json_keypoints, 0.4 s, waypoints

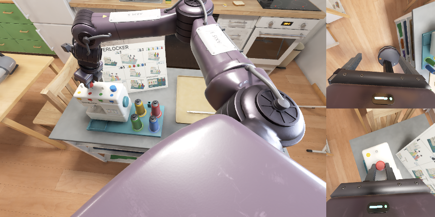R 634 -100 275, 43 20 -88, 43 -90 0, 27. L 466 384 397, -4 0 -100, 29 -96 -1, 110. Base. Head -44 57. Camera 106 -48 713, 38 -38 -84, -70 -72 0
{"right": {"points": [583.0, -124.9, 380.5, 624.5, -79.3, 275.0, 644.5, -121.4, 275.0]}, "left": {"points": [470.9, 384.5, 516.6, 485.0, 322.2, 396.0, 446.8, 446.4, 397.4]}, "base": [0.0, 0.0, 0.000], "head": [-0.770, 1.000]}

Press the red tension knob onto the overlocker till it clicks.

{"right": {"points": [584.9, -126.6, 374.6, 632.0, -93.1, 269.0, 640.6, -111.2, 269.0]}, "left": {"points": [471.4, 384.6, 516.4, 485.3, 322.4, 395.7, 447.1, 446.6, 397.2]}, "head": [-0.769, 1.000]}
